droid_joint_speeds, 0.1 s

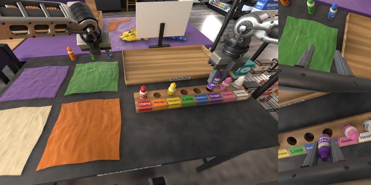R joints 104 68 -108 97 -86 84 -152, 441 -373 95, 0 0 -100, 0 -100 0, 29. L joints 104 21 -109 79 -107 61 -114, 626 92 146, 57 1 -82, 0 -100 -1, 51. Torso joints 355. Base. Head -8 48. Camera 118 -11 427, 66 -9 -74, -14 -99 0

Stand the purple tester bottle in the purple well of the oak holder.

[-0.08, -0.01, -0.01, -0.13, -0.02, -0.07, -0.12, 0.79, 0.00, 0.00, 0.00, 0.00, 0.00, 0.00, 0.00, 0.54, 0.000, 0.000, 0.000, 0.00, 0.00, 0.00]
